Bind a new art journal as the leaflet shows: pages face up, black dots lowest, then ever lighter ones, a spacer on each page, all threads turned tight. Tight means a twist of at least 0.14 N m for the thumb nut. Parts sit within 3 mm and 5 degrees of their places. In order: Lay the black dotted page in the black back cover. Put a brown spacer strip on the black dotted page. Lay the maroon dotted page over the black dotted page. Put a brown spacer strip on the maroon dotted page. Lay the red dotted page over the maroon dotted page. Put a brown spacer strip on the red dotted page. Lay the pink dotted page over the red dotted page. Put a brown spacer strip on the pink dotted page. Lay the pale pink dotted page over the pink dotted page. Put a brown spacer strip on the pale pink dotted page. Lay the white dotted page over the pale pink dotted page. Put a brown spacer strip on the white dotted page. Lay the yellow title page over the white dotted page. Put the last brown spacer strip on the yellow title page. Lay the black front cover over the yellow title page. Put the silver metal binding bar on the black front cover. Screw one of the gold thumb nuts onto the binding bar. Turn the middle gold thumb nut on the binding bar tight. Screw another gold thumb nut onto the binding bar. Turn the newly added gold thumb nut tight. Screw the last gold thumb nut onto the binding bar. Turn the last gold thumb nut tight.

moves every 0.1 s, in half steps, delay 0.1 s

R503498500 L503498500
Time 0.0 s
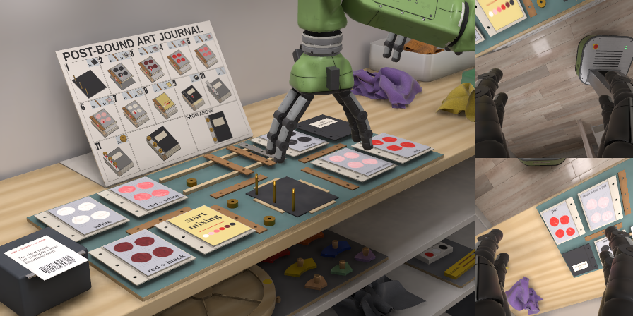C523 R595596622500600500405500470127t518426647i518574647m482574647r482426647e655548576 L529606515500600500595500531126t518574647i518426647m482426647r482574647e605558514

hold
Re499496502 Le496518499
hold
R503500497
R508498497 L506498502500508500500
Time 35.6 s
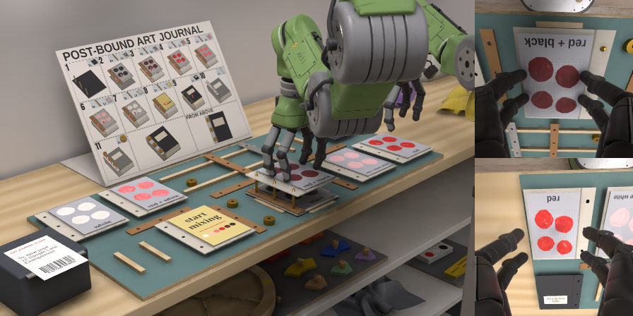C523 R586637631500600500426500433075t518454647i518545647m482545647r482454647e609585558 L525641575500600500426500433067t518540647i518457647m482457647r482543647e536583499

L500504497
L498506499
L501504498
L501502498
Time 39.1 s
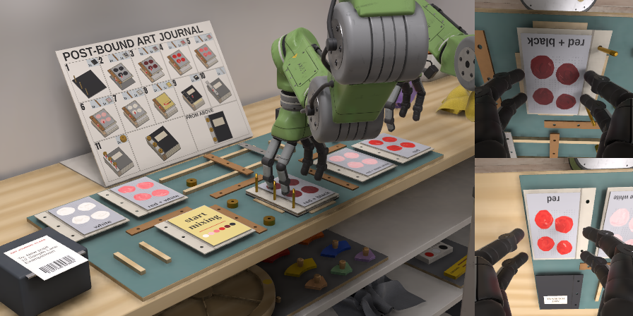C523 R586637631500600500426500433075t518454647i518545647m482545647r482454647e609585558 L525646574500600500426500433076t518546647i518454647m482454647r482546647e536585498

L500450497
L498460499
L500480497
L501492498
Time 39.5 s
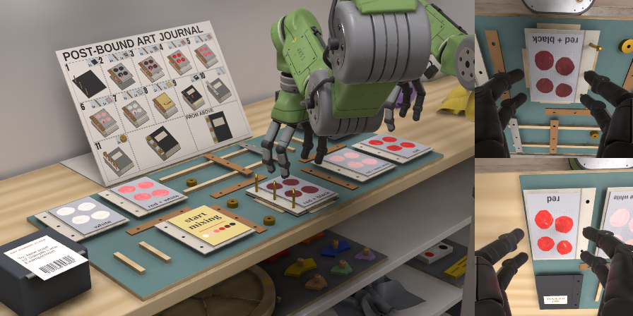C523 R586637631500600500426500433075t518454647i518545647m482545647r482454647e609585558 L525637574500600501426500433076t518546647i518454647m482454647r482546647e536582498

hold
hold
hold
L492498501500512500500t500494500i500506500m500505500r500495500
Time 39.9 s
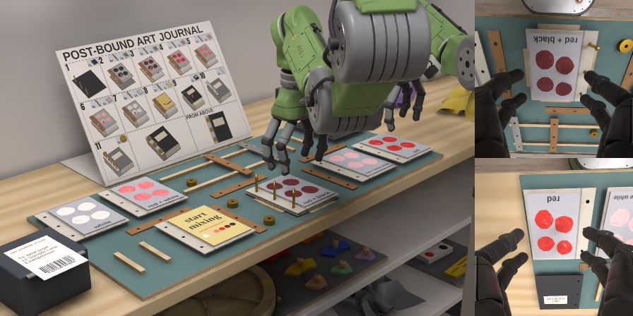C523 R586637631500600500426500433075t518454647i518545647m482545647r482454647e609585558 L525637574500600500426500433076t518546647i518454647m482454647r482546647e536582498

L483494504500530500500t500489500i500511500m500511500r500489500
L467490511500556500500t500488500i500512500m500511500r500488500
L452490517500578500500t500488500i500512500m500512500r500488500
L443490520500590500500t500488500i500512500m500512500r500488500
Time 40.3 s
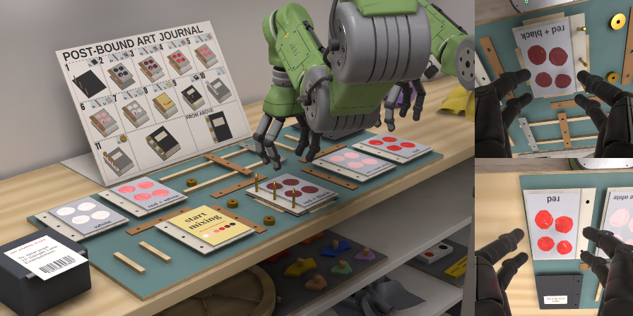C523 R586636631500600500426500433075t518454647i518545647m482545647r482454647e609585558 L520635576501600500410500456055t518535647i518464647m482463647r482536647e535582500

L443494520502594501500t500488500i500512500m500512500r500488500
L445498518502594501500t500488500i500512500m500513500r500487500
L445500518500594503500t500498499i500503499m500504499r500496499
L445504518500594503500t500494498i500509497m500509497r500491497
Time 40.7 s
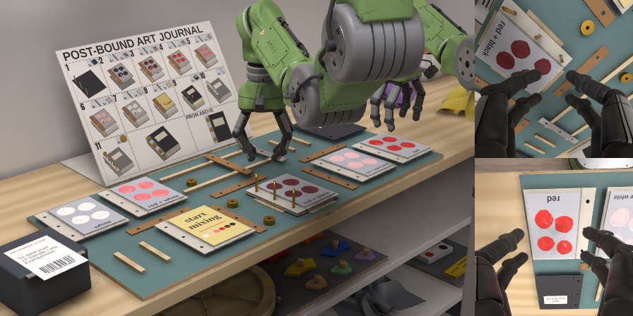C523 R586637631500600500426500433075t518454647i518545647m482545647r482454647e609585558 L508635581501600500402501521027t518521647i518477647m482477647r482523647e531583507

L448508518502590501500t500497500i500504500m500504500r500496500
L460508513502568501500t500497500i500503500m500504500r500496500
L474506506502544501500t500496499i500506499m500506499r500494499
L489502501502522501500t500501500i500499500m500499500r500501500
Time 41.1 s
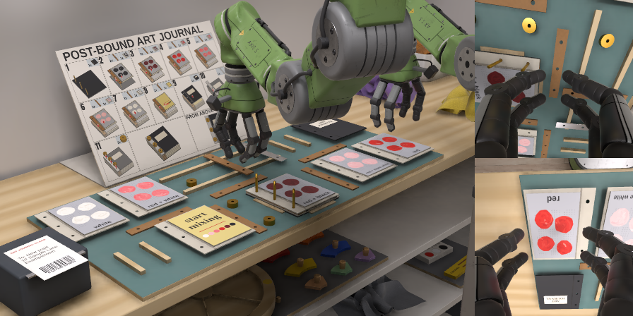C523 R586637631500600500426500433075t518454647i518545647m482545647r482454647e609585558 L499636584500600500428501570020t518518646i518482646m482482646r482518646e526583513

Lt500498499i500503499m500504499r500497499
Lt500501501i500498501m500498501r500502501
Lt500499500i500502500m500502500r500497500
L501502498t500496499i500507498m500507498r500493498
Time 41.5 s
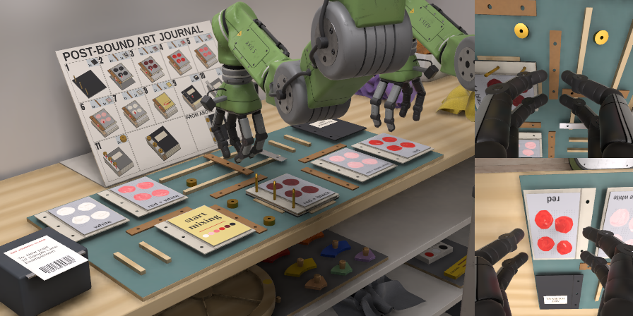C523 R586636631500600500426500433075t518454647i518545647m482545647r482454647e609585558 L498637585500600500433500574017t518517646i518483645m482484646r482516646e526583513

L498518499t500492497i500512496m500512496r500488496
L500536497t500502501i500497501m500497501r500503501
L498550496
L500556497r500509503
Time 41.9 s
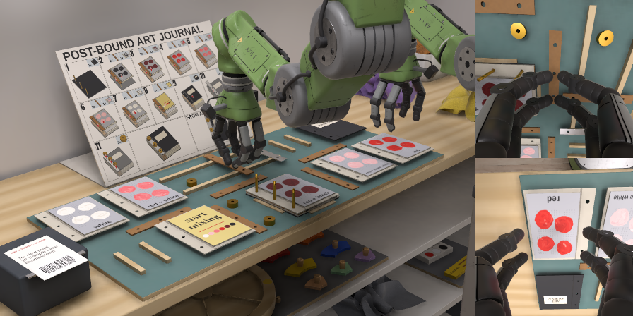C523 R586637631500600500426500433075t518454647i518545647m482545647r482454647e609585558 L498642585500600500432500574009t518514645i518489644m482489644r482511644e526584513

L500550497t500502501
L501538496i500499501
L500524497
L500514497
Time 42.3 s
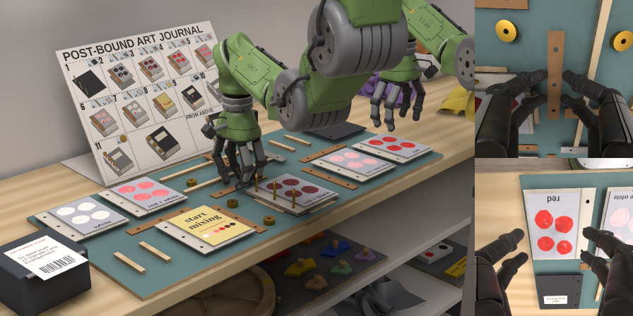C523 R586637631500600500426500433075t518454647i518545647m482545647r482454647e609585558 L497651584500600500432500574019t518518647i518482646m482483646r482517646e526586513

hold
hold
hold
Lt500497500i500503500m500502500r500498500
Lt500495500i500505500m500504500r500496500
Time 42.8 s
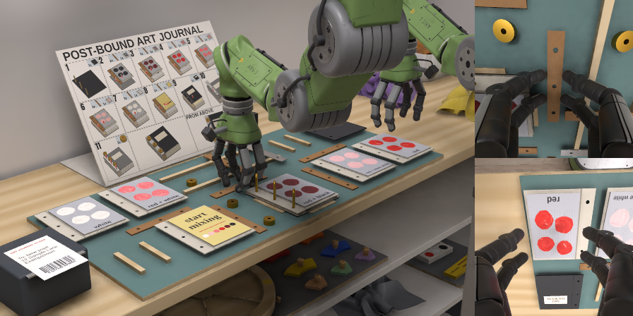C523 R586637631500600500426500433075t518454647i518545647m482545647r482454647e609585558 L497652584500600500432500574020t518517647i518482647m482483646r482517646e526586513

Lt500495500r500495500
Lt500494500m500504500r500495500
Li500506500m500504500r500495500
Lt500499500m500504500r500501500
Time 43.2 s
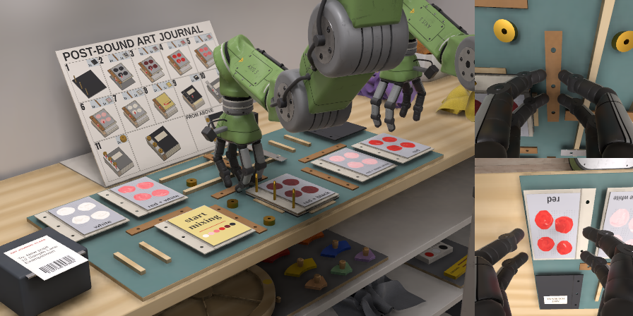C523 R586636631500600500426500433075t518454647i518545647m482545647r482454647e609585558 L497652584500600500432500574013t518512647i518482647m482486647r482513647e526586513

Li500507500r500501500
Li500508499
Lt500497499i500506498m500504499r500496499
Lt500493498i500511496m500508497r500491497
Lt500490496i500515494m500512495r500486495
Lt500491496i500513494m500514494r500486494
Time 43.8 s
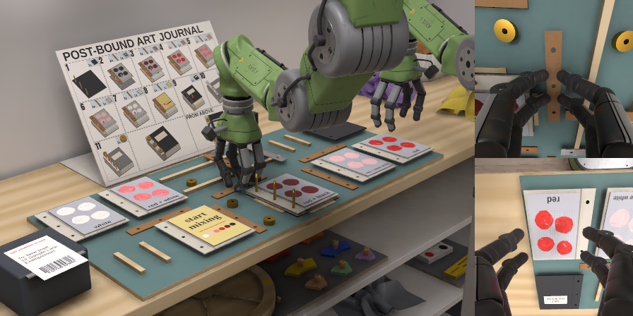C523 R586636631500600500426500433075t518454647i518545647m482545647r482454647e609585558 L497652584500600500432500574006t518509646i518487646m482488647r482512646e526586513

hold
L500500497
L500490497
L500474497i500512495
L501458498
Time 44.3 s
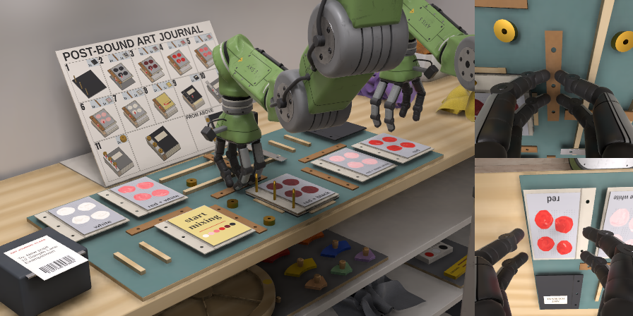C523 R586637631500600500426500433075t518454647i518545647m482545647r482454647e609585558 L497651584500600500432500574004t518508646i518488646m482488647r482511646e526586513

L503440497e499494504
L504430495e498492506
L507446492500488500500
L513472488498472499500
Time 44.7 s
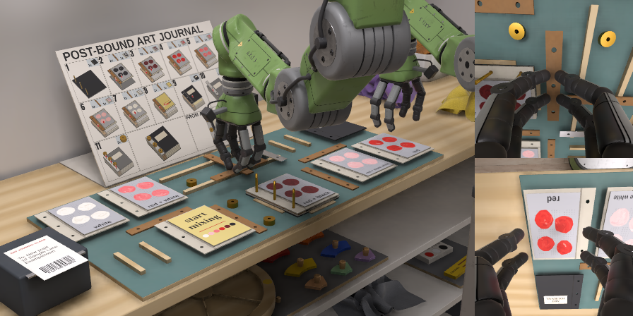C523 R586636631500600500426500433075t518454647i518545647m482545647r482454647e609586558 L498640584500600501432499574004t518508646i518488646m482488647r482511646e526585512

L528488474498446499500
L538488464500422500500
L545492457500410500500
L548494457498406499500
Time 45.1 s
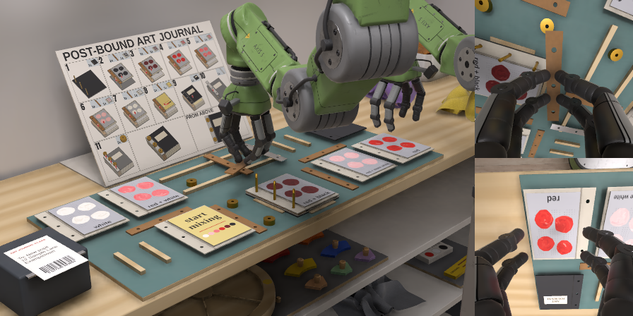C523 R586637631500600500426500433075t518454647i518545647m482545647r482454647e609585558 L503636580499600501411499545004t518508646i518488646m482488647r482511646e529585508

L546500458500406497500
L545506460500406497500
L546510458498406499500
L544512458498410499500
